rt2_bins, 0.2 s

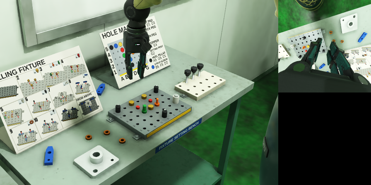R 611 -327 297, 0 0 -100, 93 36 0, 27. Camera 454 800 913, 10 -84 -53, -99 -14 3

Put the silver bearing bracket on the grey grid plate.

0 116 108 128 128 128 120 194
